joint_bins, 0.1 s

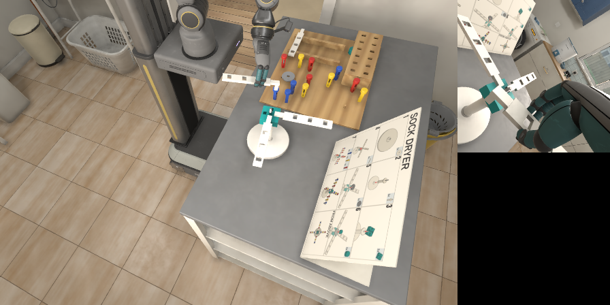R joints -17 -3 -32 119 -53 55 79, 393 -213 1088, -12 -17 -98, 36 -92 12, 22, tips 13 23 104, 18 57 105, 4 57 105. Torso joints 586. Base. Camera 595 -787 1717, -26 43 -87, 91 40 -7

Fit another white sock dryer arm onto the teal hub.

132 136 125 126 128 123 133 22 128 128 128 128 128 128 128 128 128 128 128 128 128
